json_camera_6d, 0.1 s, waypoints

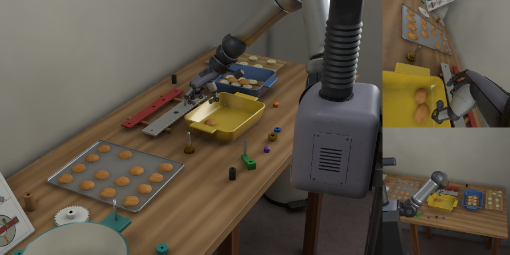R 32 -67 1620, 2 87 50, -99 9 -11, 24, tips 13 13 91, 14 64 92, 6 36 62, -8 34 55. Base. Camera 822, -3 -87 -49
{"arm": {"position": [0.032, -0.067, 1.620], "rotation": [0.139, 0.490, -0.861, -0.990, 0.090, -0.109], "gripper": 0.024, "thumb": [0.013, 0.013, 0.091], "index": [0.014, 0.064, 0.092], "middle": [0.006, 0.036, 0.062], "ring": [-0.008, 0.034, 0.055]}, "base": [0.000, 0.000, 0.000]}

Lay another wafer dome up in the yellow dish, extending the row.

{"arm": {"position": [-0.024, -0.057, 1.583], "rotation": [0.143, 0.483, -0.864, -0.989, 0.098, -0.109], "gripper": 0.024, "thumb": [0.013, 0.013, 0.091], "index": [0.014, 0.064, 0.092], "middle": [0.006, 0.037, 0.061], "ring": [-0.008, 0.033, 0.056]}, "base": [0.000, 0.000, 0.000]}
